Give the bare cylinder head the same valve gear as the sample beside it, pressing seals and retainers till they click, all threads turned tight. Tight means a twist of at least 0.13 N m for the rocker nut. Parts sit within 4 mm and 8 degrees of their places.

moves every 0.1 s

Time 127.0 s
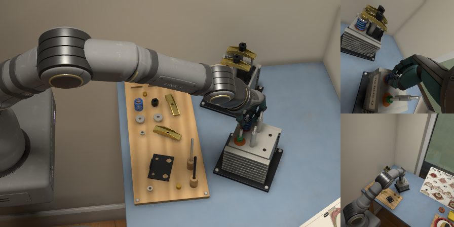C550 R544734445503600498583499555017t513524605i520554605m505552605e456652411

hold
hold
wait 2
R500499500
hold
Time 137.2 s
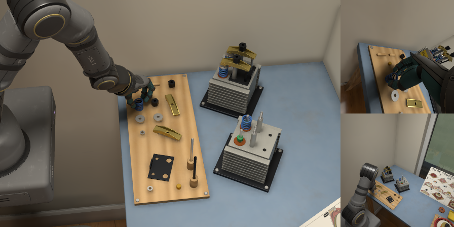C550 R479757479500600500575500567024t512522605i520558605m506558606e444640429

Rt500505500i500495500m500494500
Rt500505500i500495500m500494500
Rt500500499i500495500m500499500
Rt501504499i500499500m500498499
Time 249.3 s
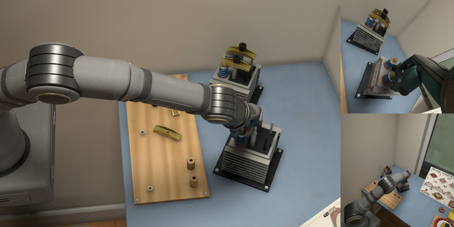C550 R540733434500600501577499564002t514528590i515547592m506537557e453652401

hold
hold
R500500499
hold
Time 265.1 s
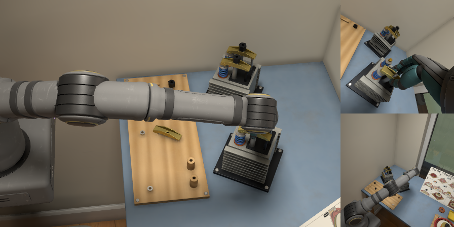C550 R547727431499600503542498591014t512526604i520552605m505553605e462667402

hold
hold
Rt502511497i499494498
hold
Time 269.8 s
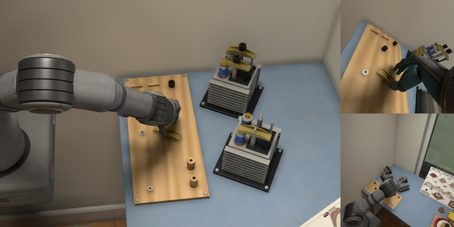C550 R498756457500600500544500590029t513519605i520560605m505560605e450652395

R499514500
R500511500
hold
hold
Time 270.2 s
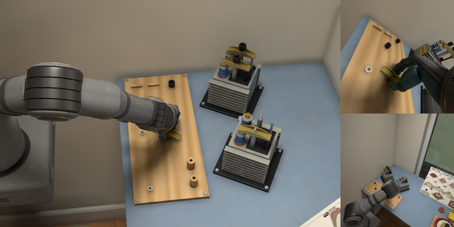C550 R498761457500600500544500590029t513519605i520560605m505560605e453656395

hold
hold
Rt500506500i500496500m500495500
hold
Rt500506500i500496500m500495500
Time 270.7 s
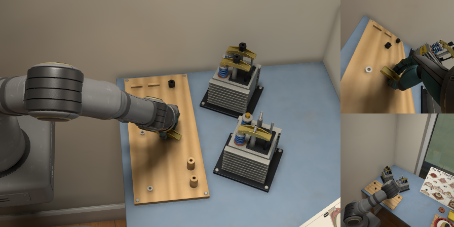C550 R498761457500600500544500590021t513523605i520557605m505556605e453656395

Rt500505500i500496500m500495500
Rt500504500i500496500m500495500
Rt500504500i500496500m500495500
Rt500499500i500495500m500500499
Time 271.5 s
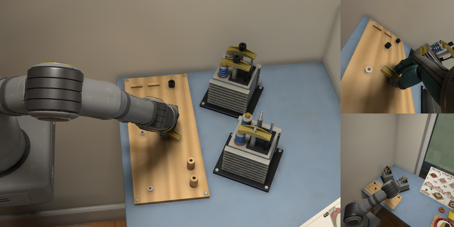C550 R498761457500600500544500590014t513527604i520553605m505553605e453656395

hold
Rm500493498
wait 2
R500496499
R501491499
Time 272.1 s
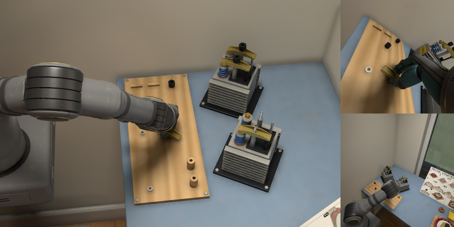C550 R498760457500600500544500590014t513527604i520553605m506553606e452655395

R505485498
R510481498
R516478496
R521475494
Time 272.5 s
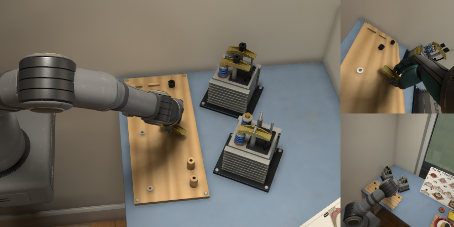C550 R501753456500600500544500590014t513527604i520553605m506553606e450652396

R526472492500499500500e495488511
R530468491e496489512
R534464490
R537462489500499500500
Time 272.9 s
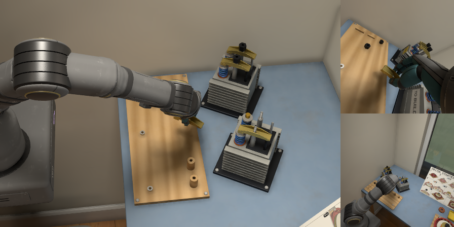C550 R511744454500600500543500590014t513527604i520553605m506553606e448648400

R539460489
R540459489
R540459489500499500500
R540460488
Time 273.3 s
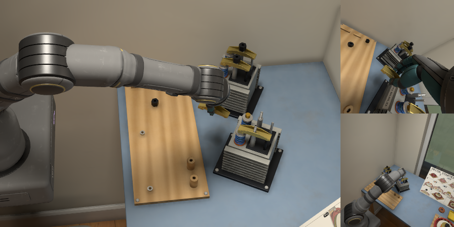C550 R527727449500600500541500591014t513527604i520553605m506553606e450648403

R541463488
R541468488
R540477488500499499500
R538486489
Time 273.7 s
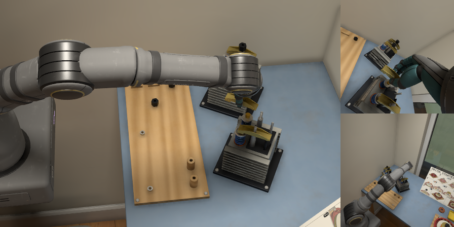C550 R541717445500600500540500591014t513527604i520553605m506553606e456654406

R534494490
R528500492500500500500
R519504494
R511507496
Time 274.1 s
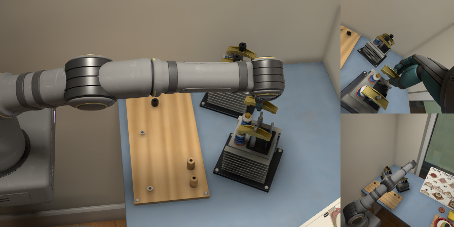C550 R550717442499600500540500592014t513527604i520553605m506553606e464667411

R505505498500500499500
R502503499t501511497m499492497
hold
hold
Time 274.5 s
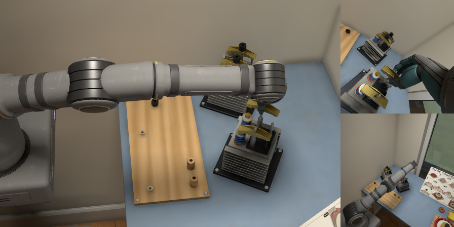C550 R551718442500600500540500592014t513527605i520553605m505552606e465669411

hold
hold
hold
R500503500500496500500
R499507501500493501500
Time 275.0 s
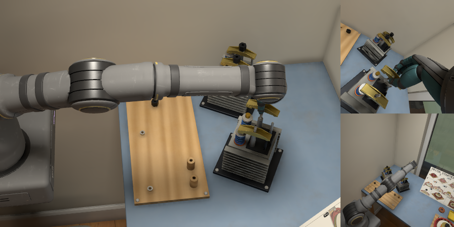C550 R551719442500600500538500593014t513526605i520553605m505552606e465670411

R500509501500493501500
R500506500t500512496m500494497
R500505499
R499504499
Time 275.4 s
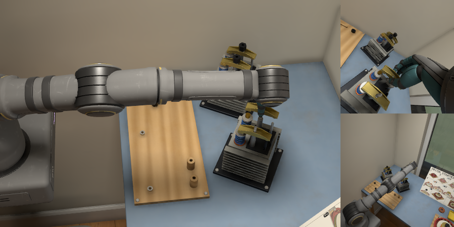C550 R551722442499600500533500594014t513527604i520553605m506552605e467675413

R500507499
R500508500
R500510500500501500500
R499510500
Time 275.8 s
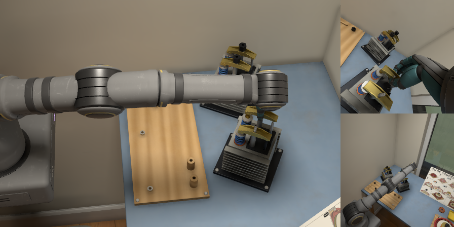C550 R551725442499600500534500594014t513527604i520553605m506552605e467675413

R499508499
R500505499
R500503500
R500503500500499499500
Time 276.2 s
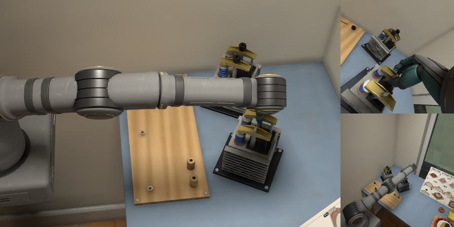C550 R551727442499600500534500594014t513527604i520553605m506552605e467675412

hold
R500501499
hold
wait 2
R500499500
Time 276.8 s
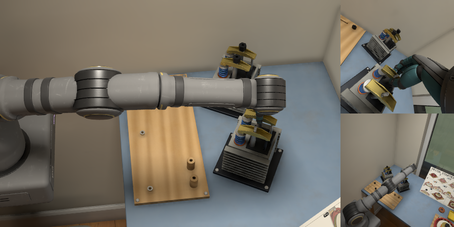C550 R551727442500600500533500594013t513527604i520553605m506552605e467675412

R500497500
R500495500
R500494499
R500496499500502500500
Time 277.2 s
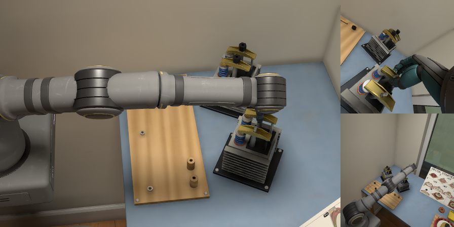C550 R551726442500600500533500594014t513527604i520553605m506552605e467675412

R499499499500503500500
R499501500
R499502500
R500503500
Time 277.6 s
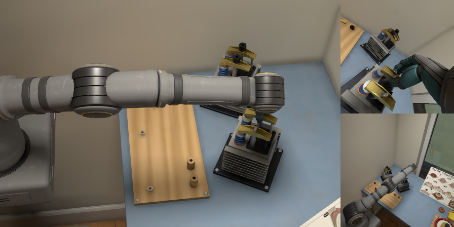C550 R551726442500600500536500593014t513527604i520553605m506552605e466673411

R501504500500498500500
hold
hold
hold
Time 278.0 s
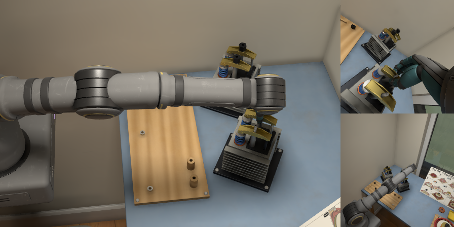C550 R551727442500600500534500594014t513527604i520553605m506552605e467675412

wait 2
R500499499
R500497499
R500495499
R500494500
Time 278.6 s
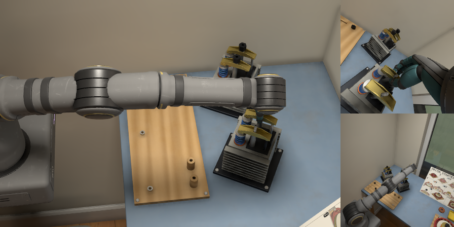C550 R551727442500600500534500594014t513527604i520553605m506552605e467675412

R500496500500503500500
R499499500500505500500
R499501499500505500500
R499503499
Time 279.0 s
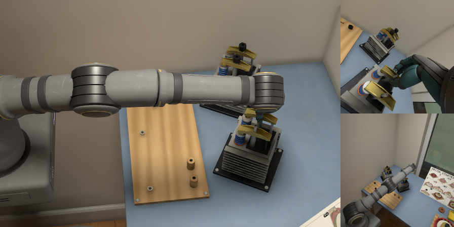C550 R551726442500600500538500592014t513527604i520553605m506552605e466672411

R500503500500499500500
R500503500500497500500
R500502500500497500500
R500501500
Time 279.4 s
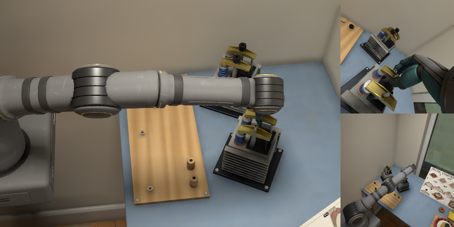C550 R551727442500600500537500593014t513527604i520553605m506552605e466673411

hold
hold
hold
hold
Rt500509498i500497500m499494498
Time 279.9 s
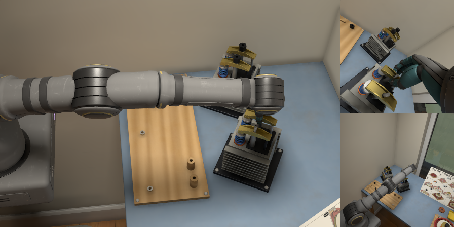C550 R551728442500600500536500593014t513527604i520553605m506552605e467673411

Rt500503499i500499500m500498499
Rt500499500i500501500m500501500
Rt500499500
Rt500498500i500502500m500502500
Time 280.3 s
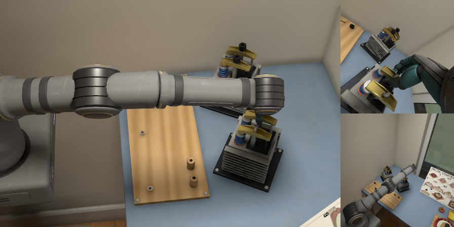C550 R551728442500600500536500593017t513525605i520554605m506554606e467673411

Ri500502500m500502500
hold
Rt500499500i500500499m500502500
Ri500499500
Rt500499500i499500500
Ri500501501
hold
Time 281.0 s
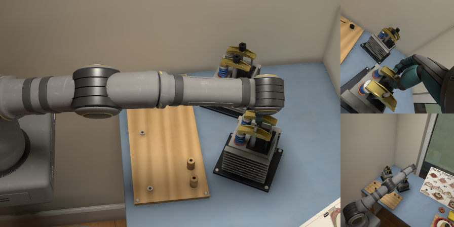C550 R551728442500600500536500593021t513523605i520556606m506557606e467673411

hold
R500496500
R500492500
R500486499
R498483498
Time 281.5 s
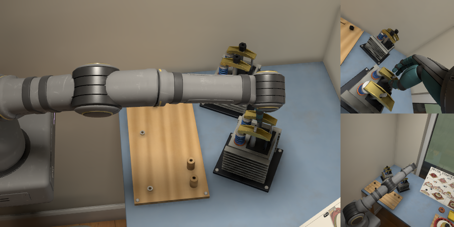C550 R551725442500600500536500593021t513523605i520556606m506557606e466673411

R495483497
R492485496
hold
hold
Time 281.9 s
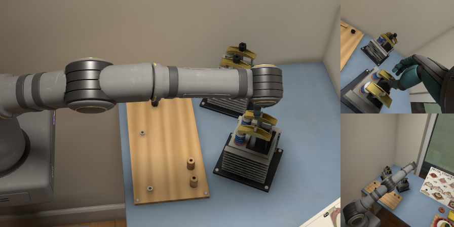C550 R549720441500600500536500593021t513523605i520556606m506557606e464668410

R499499500
R500499500
hold
hold
hold
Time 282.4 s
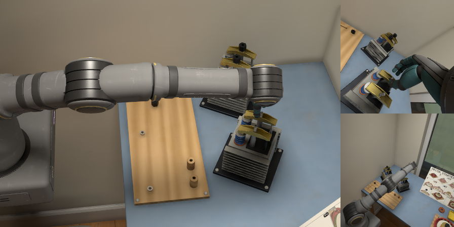C550 R549720441500600500536500593021t513523605i520556606m506557606e464668410

Rt500496501i499505501m499497498
Rt500486502i498515502m499486488
Rt500475500i496525500m499482474
Rt500472498i494527497m500484465
Rt500478497m500493470
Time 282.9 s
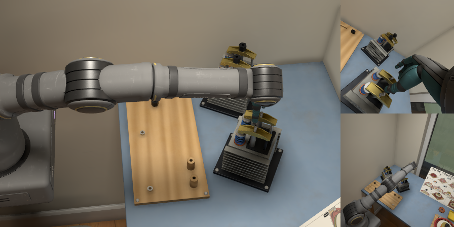C550 R549720441500600500536500593045t513502606i517579607m504538581e464668410

Ri496510497m501498485
Ri498503499m501499494
Rm500500497
Rm500500497
R499499499t500502501i500497501
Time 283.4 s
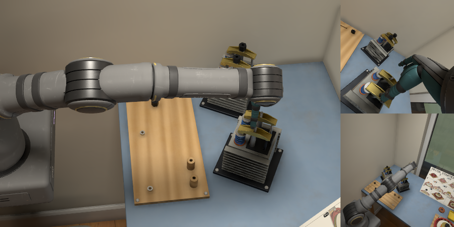C550 R549720441500600500536500593061t512490603i513589604m505536563e464668410

R497497498t500508501i500492501
R493496496t500511498i500489497
R485502493t500512494i500488492
R477509490i500488487
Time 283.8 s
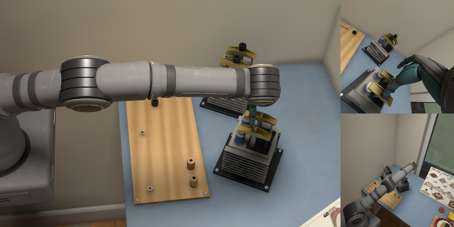C550 R547719440500600500536500593048t512496603i513578604m505536563e462664407

R469518486i500490489
R462522484t497498492i500490494
R457527481500501500500i501491498
R454529480t499499488i501495500
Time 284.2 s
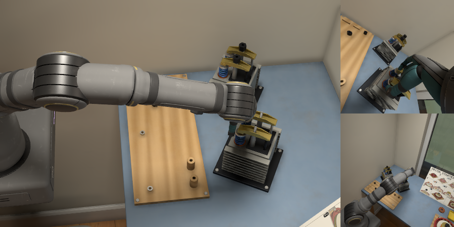C550 R534727435500600500537500593030t513507599i513564592m505536563e454654399

R452531480t500506492i501495500
R452531480t501510495i501495500
R451531480500501501500t501510497i500496500
R452531479
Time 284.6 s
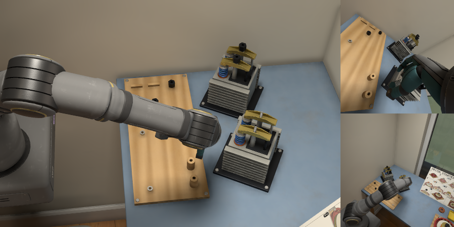C550 R517738428501600500538500593020t514515591i514557592m505536563e445649391

R453530480t500503499
R455529481
R459526483t500503500
R464523484500501501500t501504500
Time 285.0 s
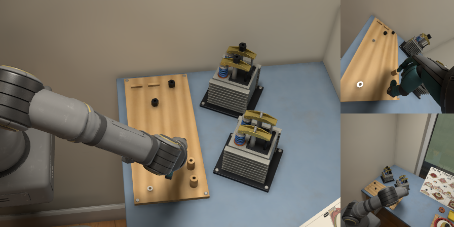C550 R502748422501600500538500592016t514518590i514557592m505536562e437648384

R470519487t500501500i500497499m500500499
R475516489t500501500i500499500m500501500
R481512492500500500500i500498499
R487509494t500502500i500501500m500500501
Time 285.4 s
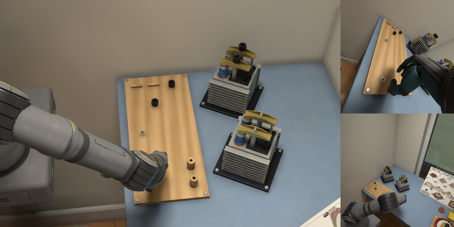C550 R491755417500600500539500592013t514521591i514556591m505537562e433649379

R492505497t500501500
R496503498
hold
hold
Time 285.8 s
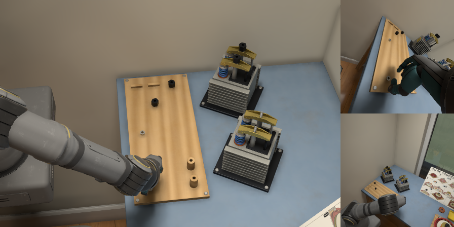C550 R488757416500600500539500592012t514522591i514556591m505537563e432650378

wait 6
R501500501
hold
hold
hold
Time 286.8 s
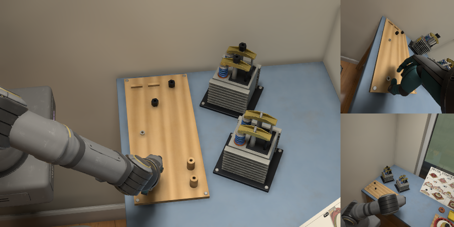C550 R488757416500600500539500592012t514522591i514556591m505537563e432650378

R500506500
R499513500
R499518501
R500517501
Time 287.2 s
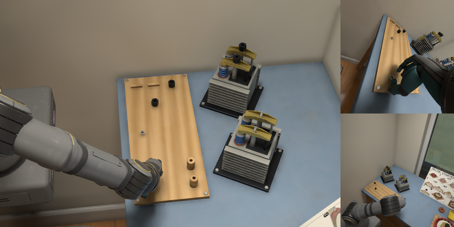C550 R488761416500600500539500592012t514522591i514556591m505536563e433653376

R501514500
R500511500
R500507500
hold
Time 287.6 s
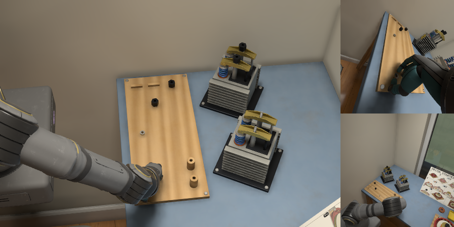C550 R488765416500600500539500592012t514522591i514556591m505536563e435656375

hold
hold
Rt500505500i500496501
hold
Ri501495500
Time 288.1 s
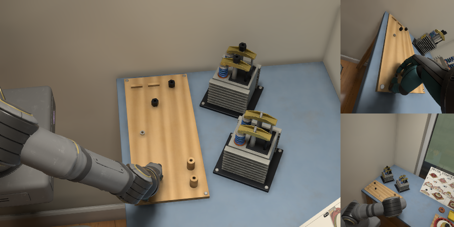C550 R488765416500600500539500592007t514525591i515554592m505536563e435656375

Ri501495500
Ri501495500
Rt500501500i500495500
Rt501499500i500499500
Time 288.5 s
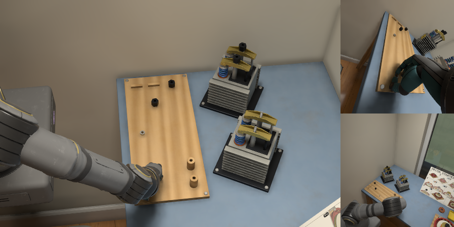C550 R488765416500600500539500592004t514527591i515549592m505536563e435656375

Rt501500499i500499499m500500499
Rt501502498i501498498m500500497
hold
Rt500504499i500496499m500500497
